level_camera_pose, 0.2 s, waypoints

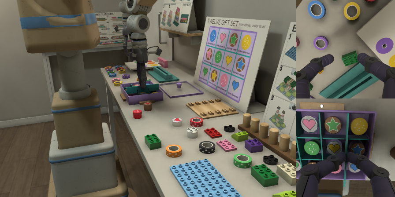R -37 302 1029, 1 100 1, 25 0 -97, 0, tips 0 -6 146, 0 7 146. L -106 242 1450, 0 100 0, 44 0 90, 38, tips 0 27 146, 0 -27 147. Base. Camera 363, -2 33 94, 100 5 0
R491575507501600501525500403000t500500500i500500500 L473560613500600500544500590038t500500500i500500500 B500500500

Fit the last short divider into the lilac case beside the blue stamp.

R491576507500600500525500403000t500510495i500485493 Lt500499500
